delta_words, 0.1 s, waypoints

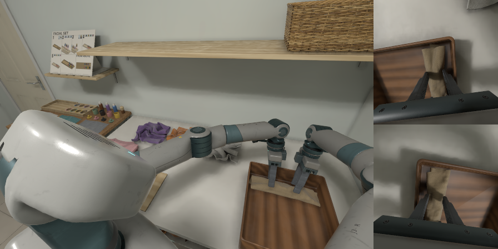R 441 686 504, -16 97 -16, -36 -21 -91, 46. L 347 687 541, 0 97 -23, 36 21 91, 46. Base. Camera 1533, -4 54 84, 100 7 0

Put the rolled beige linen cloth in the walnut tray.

R right 0 tipaway 1 L left 1 tipright 1 B500500500
